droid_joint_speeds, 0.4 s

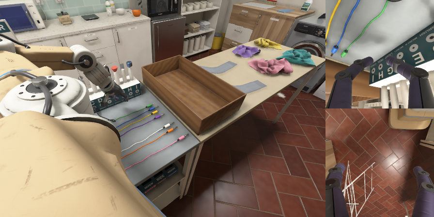R joints -29 146 23 111 -52 35 60, 365 -367 252, 0 0 -100, 0 100 0, 126, tips 0 -74 146, 0 74 147. L joints 85 114 -104 111 -49 -20 33, 223 666 93, 34 31 -89, -67 74 0, 24, tips 0 21 146, 0 -20 147. Torso joints 536. Base. Head 55 44. Camera 64 69 589, 41 59 -70, 82 -57 0

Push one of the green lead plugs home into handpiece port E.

[0.00, 0.00, 0.00, 0.00, 0.00, 0.00, 0.00, 0.00, 0.000, 0.000, 0.000, 0.000, 0.000, 0.000, -0.06, -0.26, 0.01, -0.25, 0.17, 0.33, -0.61, 0.81, 0.000, 0.000, 0.000, 0.000, 0.000, 0.000, 0.000, 0.000, 0.000, 0.000, 0.00, 0.00]
